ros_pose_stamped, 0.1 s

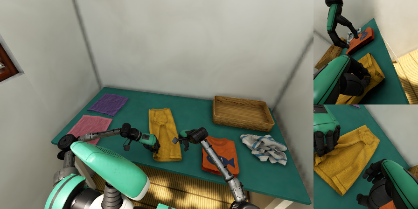R 546 -205 915, -2 0 -100, 86 51 -2, 40, tips 15 20 124, 21 74 125, 4 74 125, -13 75 122, -27 77 110. L 505 -41 852, 6 -24 -97, -23 94 -25, 0, tips 18 -50 120, 21 -60 127, 3 -52 123, -13 -50 122, -28 -52 110. Base. Camera -12 -249 1651, 74 26 -62, 30 -95 -4
right_pose: {position: {x: 0.5460, y: -0.2051, z: 0.9146}, orientation: {x: -0.497, y: -0.868, z: 0.006, w: 0.006}}
right_gripper: {position: 0.0396}
right_thumb: {thumb_x: 0.0150, thumb_y: 0.0197, thumb_z: 0.1242}
right_index: {index_x: 0.0211, index_y: 0.0742, index_z: 0.1251}
right_middle: {middle_x: 0.0037, middle_y: 0.0744, middle_z: 0.1250}
right_ring: {ring_x: -0.0128, ring_y: 0.0747, ring_z: 0.1220}
right_little: {little_x: -0.0271, little_y: 0.0771, little_z: 0.1096}
left_pose: {position: {x: 0.5047, y: -0.0411, z: 0.8524}, orientation: {x: -0.116, y: 0.985, z: -0.125, w: 0.015}}
left_gripper: {position: 0.0000}
left_thumb: {thumb_x: 0.0176, thumb_y: -0.0502, thumb_z: 0.1195}
left_index: {index_x: 0.0208, index_y: -0.0601, index_z: 0.1268}
left_middle: {middle_x: 0.0032, middle_y: -0.0518, middle_z: 0.1233}
left_ring: {ring_x: -0.0128, ring_y: -0.0497, ring_z: 0.1215}
left_little: {little_x: -0.0280, little_y: -0.0516, little_z: 0.1095}
base: {forward: 0.0000, left: 0.0000, turn_left: 0.000}

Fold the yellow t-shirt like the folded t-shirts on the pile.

right_pose: {position: {x: 0.5460, y: -0.2051, z: 0.9143}, orientation: {x: -0.497, y: -0.868, z: 0.006, w: 0.006}}
right_gripper: {position: 0.0395}
right_thumb: {thumb_x: 0.0151, thumb_y: 0.0196, thumb_z: 0.1242}
right_middle: {middle_x: 0.0037, middle_y: 0.0739, middle_z: 0.1249}
right_ring: {ring_x: -0.0127, ring_y: 0.0748, ring_z: 0.1220}
right_little: {little_x: -0.0271, little_y: 0.0773, little_z: 0.1096}
left_pose: {position: {x: 0.5005, y: -0.0300, z: 0.8649}, orientation: {x: -0.123, y: 0.985, z: -0.124, w: 0.015}}
left_thumb: {thumb_x: 0.0210, thumb_y: -0.0767, thumb_z: 0.1025}
left_index: {index_x: 0.0194, index_y: -0.0320, index_z: 0.1136}
left_middle: {middle_x: 0.0042, middle_y: -0.0447, middle_z: 0.1196}
left_ring: {ring_x: -0.0128, ring_y: -0.0496, ring_z: 0.1215}
left_little: {little_x: -0.0279, little_y: -0.0515, little_z: 0.1095}
base: {forward: -0.0001, left: 0.0000, turn_left: 0.000}
